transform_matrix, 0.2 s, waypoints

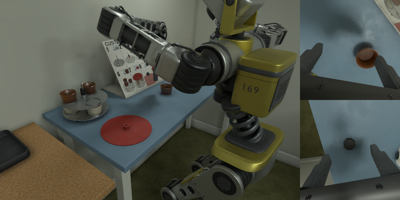R 358 -500 125, -1 0 -100, 97 24 -1, 73. L 395 -5 126, 0 1 -100, 62 -79 0, 97. Base. Camera -244 647 463, 64 -61 -46, -69 -72 0
right matrix: -0.238 0.971 -0.007 0.358 0.971 0.238 0.002 -0.500 0.004 -0.006 -1.000 0.125; gripper: 0.073
left matrix: 0.785 0.619 0.001 0.395 0.619 -0.785 0.006 -0.005 0.004 -0.004 -1.000 0.126; gripper: 0.097
base: 0.000 0.000 0.000

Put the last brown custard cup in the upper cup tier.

right matrix: -0.287 0.958 0.001 0.356 0.958 0.287 -0.001 -0.509 -0.001 0.000 -1.000 0.106
left matrix: 0.811 0.585 0.007 0.395 0.585 -0.811 -0.001 -0.042 0.006 0.005 -1.000 0.111
